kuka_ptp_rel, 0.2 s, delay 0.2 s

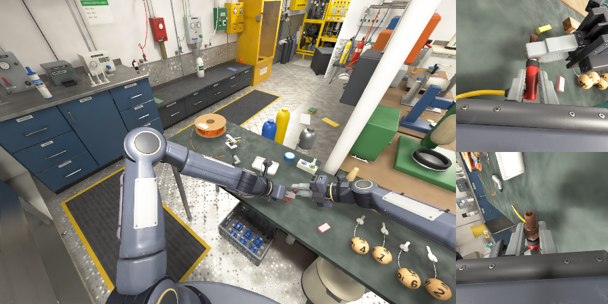R joints 46 45 47 100 9 34 1, 532 -135 74, 29 78 -55, -24 -50 -83, 20. L joints 8 52 40 108 63 -5 98, 499 -108 75, 36 -75 -56, -53 -66 54, 20. Torso joints 531. Base. Camera 55 20 652, 72 19 -67, 25 -97 0

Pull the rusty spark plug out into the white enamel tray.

R: PTP_REL {A1 -0.45, A2 0.15, A3 -0.46, A4 -1.10, A5 -0.23, A6 0.64, A7 0.23}
R: GRIP(0.0)
L: PTP_REL {A1 -0.29, A2 -0.12, A3 -0.43, A4 -0.16, A5 0.17, A6 0.44, A7 -0.12}
L: GRIP(0.0)
